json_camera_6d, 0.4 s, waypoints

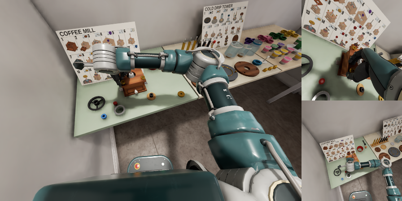R -161 -104 527, 0 55 84, -7 -84 55, 31, tips 13 22 124, 24 68 125, 7 68 125, -10 40 66, -21 39 59. Base. Camera 508, 0 -54 -84
{"arm": {"position": [-0.161, -0.104, 0.527], "rotation": [-0.997, 0.060, -0.043, -0.074, -0.835, 0.545], "gripper": 0.031, "thumb": [0.013, 0.022, 0.124], "index": [0.024, 0.068, 0.125], "middle": [0.007, 0.068, 0.125], "ring": [-0.010, 0.040, 0.066], "little": [-0.021, 0.039, 0.059]}, "base": [0.000, 0.000, 0.000]}

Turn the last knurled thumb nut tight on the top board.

{"arm": {"position": [-0.127, -0.101, 0.525], "rotation": [-0.997, 0.061, -0.042, -0.074, -0.838, 0.541], "gripper": 0.028, "thumb": [0.015, 0.025, 0.124], "index": [0.024, 0.068, 0.125], "middle": [0.007, 0.069, 0.125], "ring": [-0.010, 0.040, 0.066], "little": [-0.021, 0.039, 0.059]}, "base": [0.000, 0.000, 0.000]}
